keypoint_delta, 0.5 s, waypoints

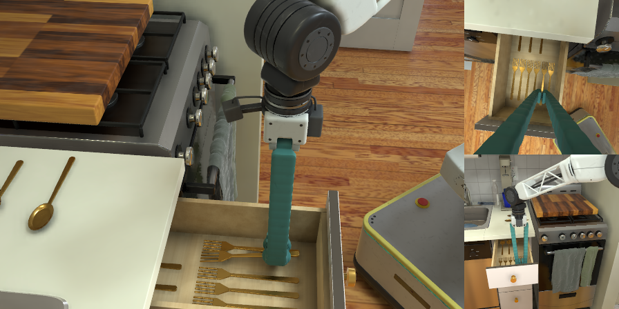R 74 721 580, 1 100 0, 11 0 99, 0. Camera 1539, 0 66 75, 100 1 0

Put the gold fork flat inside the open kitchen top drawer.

R501514500499500500499500500
